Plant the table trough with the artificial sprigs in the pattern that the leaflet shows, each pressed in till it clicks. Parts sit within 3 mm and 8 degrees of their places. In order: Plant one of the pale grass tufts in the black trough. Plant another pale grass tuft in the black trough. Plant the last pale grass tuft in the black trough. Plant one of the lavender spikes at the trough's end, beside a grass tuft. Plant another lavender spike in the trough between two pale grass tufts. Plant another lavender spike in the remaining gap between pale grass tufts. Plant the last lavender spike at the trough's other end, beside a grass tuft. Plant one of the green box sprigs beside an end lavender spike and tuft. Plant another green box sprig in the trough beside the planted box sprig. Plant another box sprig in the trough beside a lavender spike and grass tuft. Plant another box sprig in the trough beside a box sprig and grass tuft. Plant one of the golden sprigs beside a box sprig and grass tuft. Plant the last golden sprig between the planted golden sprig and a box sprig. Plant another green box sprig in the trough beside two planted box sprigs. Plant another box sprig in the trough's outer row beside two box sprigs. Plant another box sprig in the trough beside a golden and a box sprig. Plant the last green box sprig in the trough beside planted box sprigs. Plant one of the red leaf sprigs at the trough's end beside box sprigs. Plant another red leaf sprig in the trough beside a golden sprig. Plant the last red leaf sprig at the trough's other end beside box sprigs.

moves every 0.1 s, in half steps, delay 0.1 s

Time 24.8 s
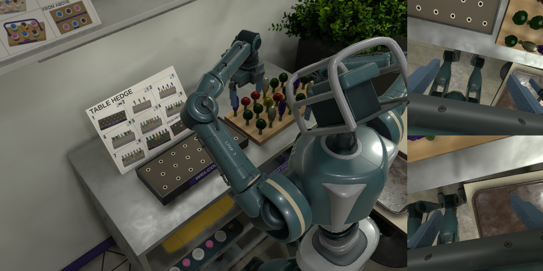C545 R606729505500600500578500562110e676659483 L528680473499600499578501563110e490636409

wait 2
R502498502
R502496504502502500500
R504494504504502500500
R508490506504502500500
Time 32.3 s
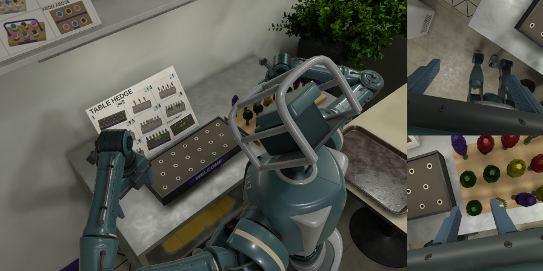C545 R550710506479594526578500562048e632675476 L444680370500600500554500584110e446649301

R544524506494500494500 L474500442e516518454
R548526506492502494500 L478500452
R546526506492502494500 L484500462500500502500
R536520506494500496500 L488500476
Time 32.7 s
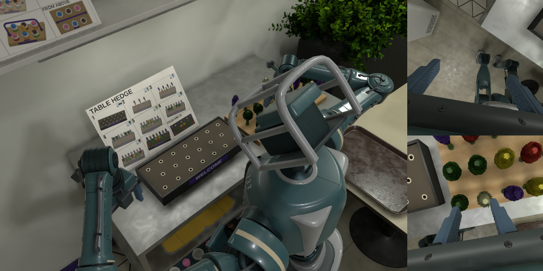C545 R559715507483596522579500562048e637674470 L439680358500600499554500584110e449653291

R526514504496500496500 L492500484
R512506502
R504502500
hold
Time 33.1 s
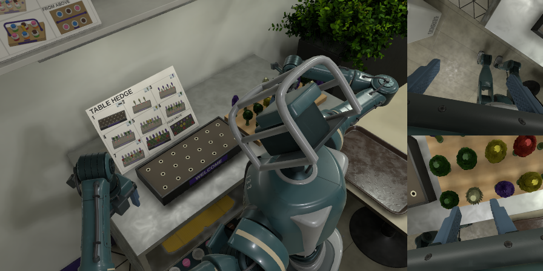C545 R564718508485597519579500562048e640673466 L438680355500600499554501584110e450655288

hold
R496520504
R490544508
R488560512e490504514
R490564514e488506516
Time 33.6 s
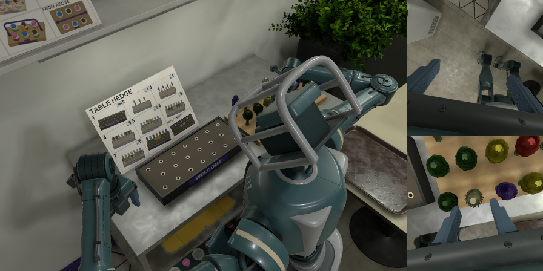C545 R563722509485597519579500562048e639673467 L438680355500600499554501584110e450655288

R492552512
R494538508
R498520504
R500506500
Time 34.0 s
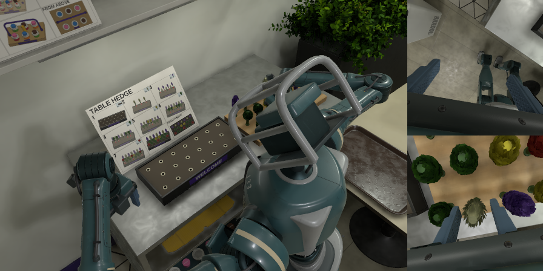C545 R561734511485597519579500561048e637673470 L438680355499600499554501584110e450655288

hold
hold
R500500500500500500460
R500500500500500500460
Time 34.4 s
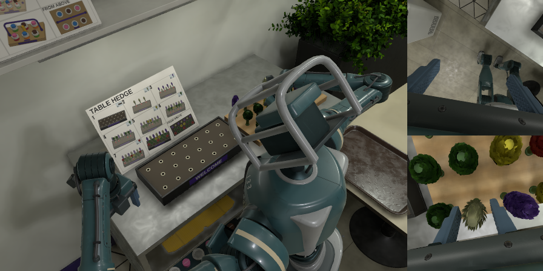C545 R561735511485597519579500561048e637673470 L438680355500600499554501584110e450655288

R500500500500500500460
R500500500500500500463
hold
hold
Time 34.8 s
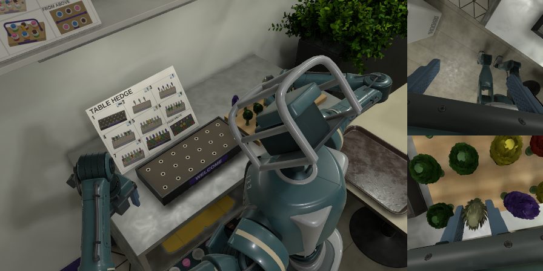C545 R561735511485597519579500562034e637673470 L438680355500600499554501584110e450655288

R500496500
R500480500
R498460500
R492438498
R480422494
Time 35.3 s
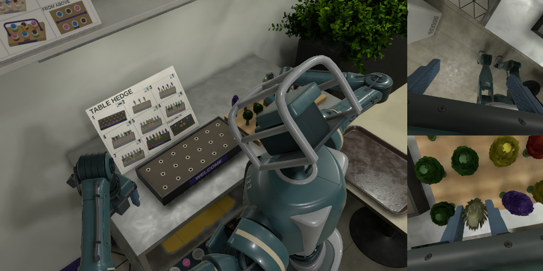C545 R561730511485597520579500561034e637673470 L438680355500600499554501584110e450655288

R464410486e474510534
R450412480e460516550
R430432472
R412458466
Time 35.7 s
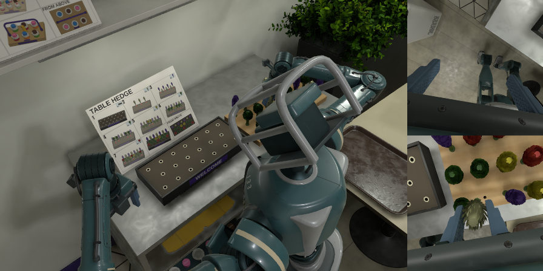C545 R552710508485597520579500562034e628675480 L438680355500600499554501584110e450655288

R400484460
R396504458
R396512458500498502500
R394512458
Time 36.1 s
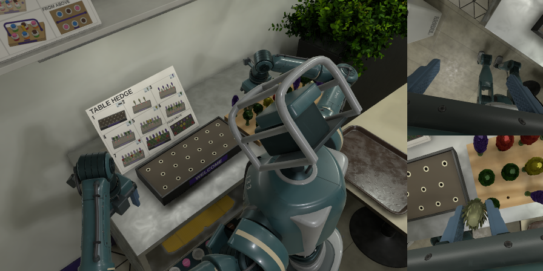C545 R534707500486597520579499562034e613677492 L438680355499600499554501584110e450655288

R396512458
R396512456e382508531
R396512456e386504520
R398510458500498502500
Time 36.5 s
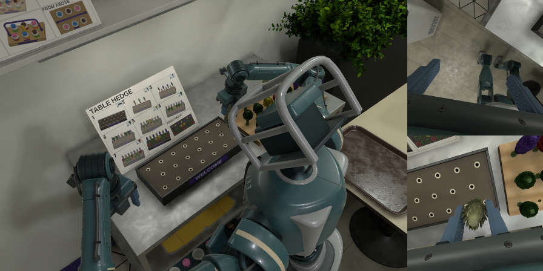C545 R508710490485597520578499562034e580679502 L438680355499600499554501584110e450655288

R398510458
R398512458
R398512458
R398512458
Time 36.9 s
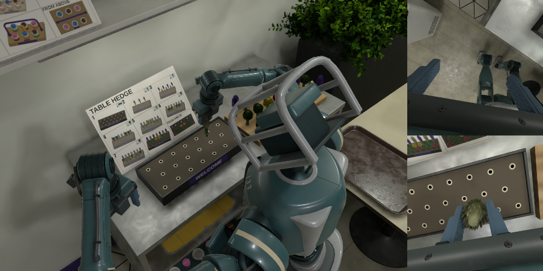C545 R488712482485597519578500563034e561680501 L438680355499600499554501584110e450655288

R396510460
R396510460500498502500
R396512458e408492452
R398512460
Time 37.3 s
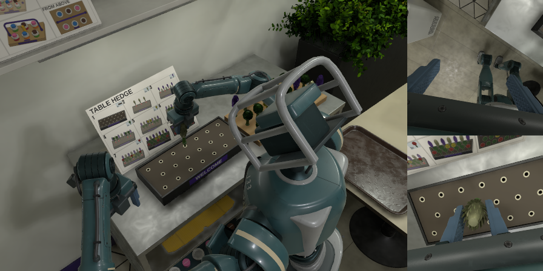C545 R463715472485597519578500563034e534680491 L438680355499600499554501584110e450655288

R408514464
R424518470
R452526482500498502500
R478530494
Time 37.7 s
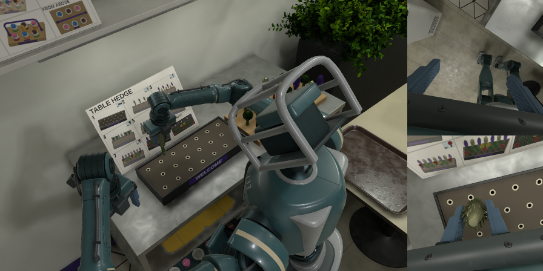C545 R446717465485597519578500563034e522680482 L438680355500600499554501584110e450655288

R494522502
R500508502500500500500
hold
hold
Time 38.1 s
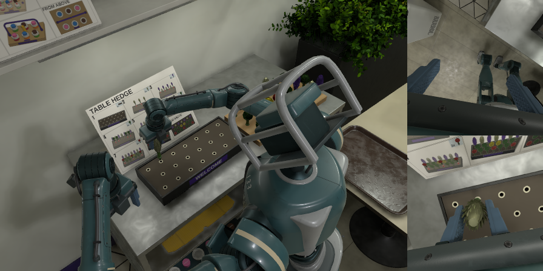C545 R443722464484597519577500564034e520682480 L438680355500600499554501584110e450655288

hold
hold
hold
R500500502
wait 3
R502502498
R502506496
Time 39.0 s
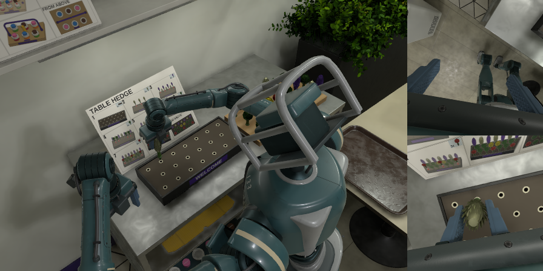C545 R443722464484597519577500564034e520682480 L438680355500600499554501584110e450655288

R500514498
R498520502
R498516502
hold
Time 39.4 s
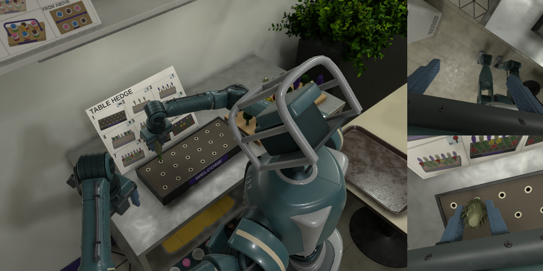C545 R443725464484597519577500564034e520684480 L438680355500600499554501584110e450655288

hold
hold
hold
R502512500
R502524498
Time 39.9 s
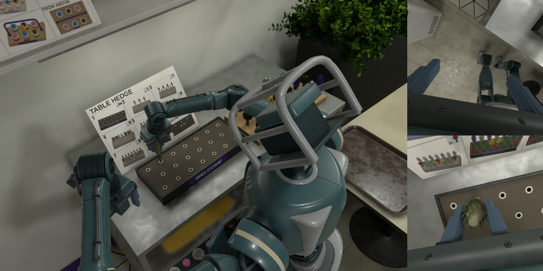C545 R443725464484597519577500564034e520684480 L438680355500600499554501584110e450655288

R500530498
R500526500
R500522500
hold
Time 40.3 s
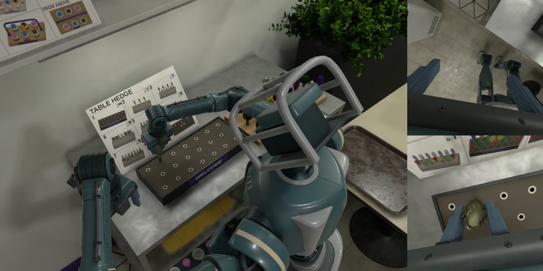C545 R443729464484597520577500564034e521686480 L438680355499600499554501584110e450655288

R500506500
R500494500
R500492500
hold
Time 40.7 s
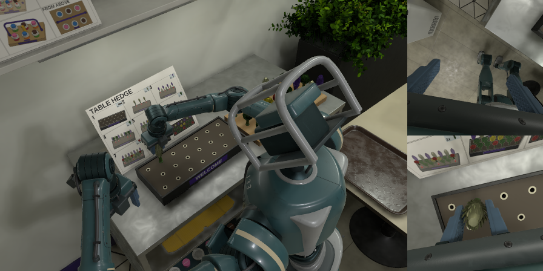C545 R443729464484597519577500564034e521686480 L437680355500600499554501584110e450655288

hold
hold
R500492498500500500514
hold
R502496498
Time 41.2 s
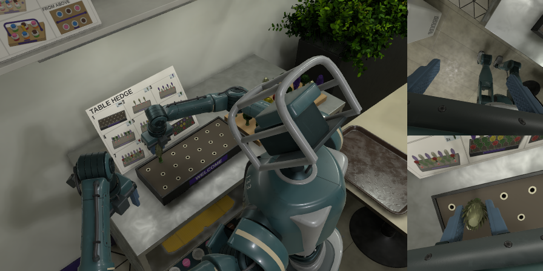C545 R443728464484597519577500564038e521686480 L438680355500600499554501584110e450655288

hold
R502500502
R504484502e502484504
R506464504
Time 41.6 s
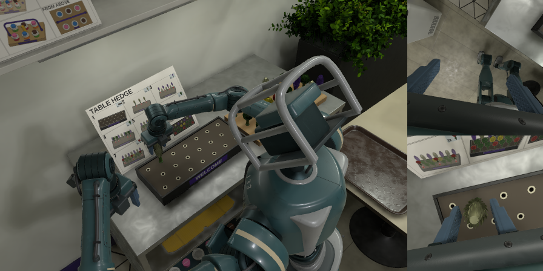C545 R443728464484597519577500564048e521686480 L438680355500600499554501584110e450655288

R512440506
R522428510
R546436522
R572456536
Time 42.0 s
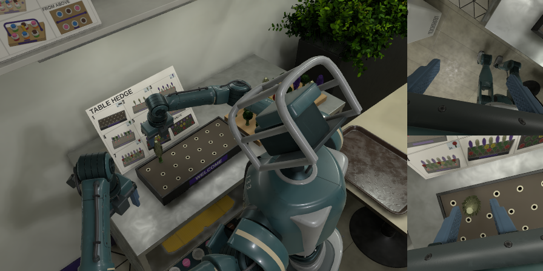C545 R446716465484597519577500564048e522679482 L438680355500600499554501584110e450655288

R588478544502500500500
R594496546e586502554
R596504546500502500500
R598506548500502500500
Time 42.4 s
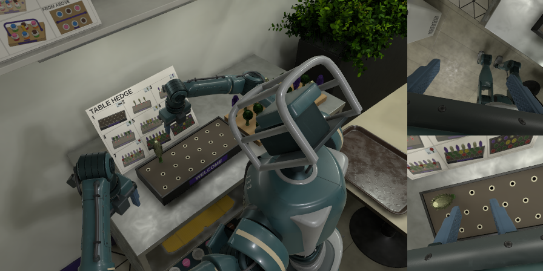C545 R466710475483596520577500564048e543679496 L438680355500600499554501584110e450655288

R598506548
R598506548502500500500
R598506548
R598506548
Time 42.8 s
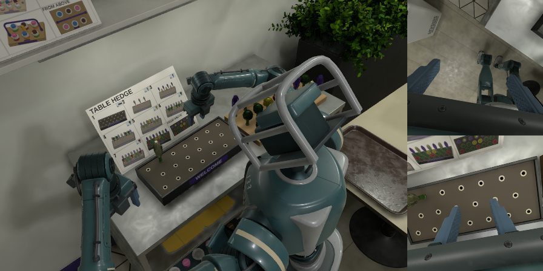C545 R488711485482596522577500563048e566681502 L438680355500600499554501584110e450655288

R598506548500502500500
R596506546
R596504546502500500500
R596504548502500500500
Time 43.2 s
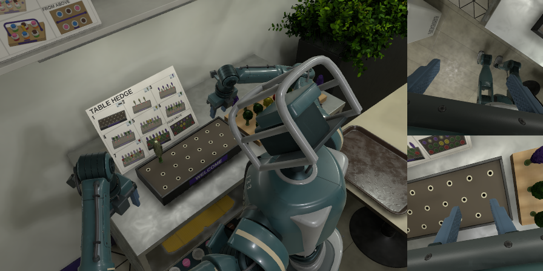C545 R506712494482596522578500563048e585681502 L438680355500600499554501584110e450655288

R598504548
R596504546
R598504546502502500500
R596504548e594482440
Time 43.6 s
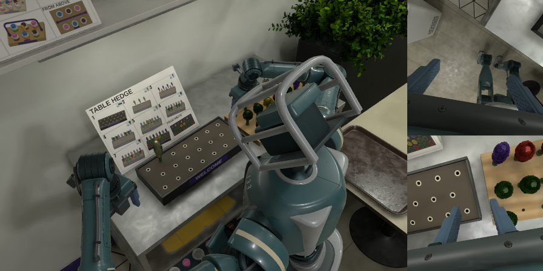C545 R530713505481596523578500563048e616676490 L438680355500600499554501584110e450655288

R596504548e586488436
R596502548e576490434
R598504548502500500500e564490434
R596504546502500500500e556494436
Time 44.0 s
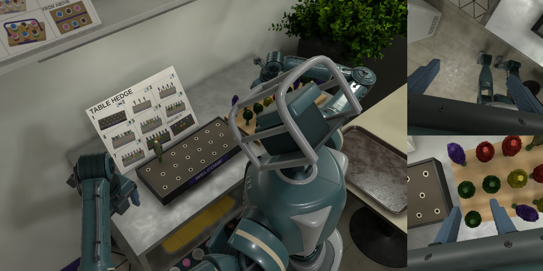C545 R549714514481595524578500562048e629674479 L438680355500600499554501584110e450655288

R598504546e544496442
R598504548502502500500e538498446
R596504548e530500454
R598504546e524500460
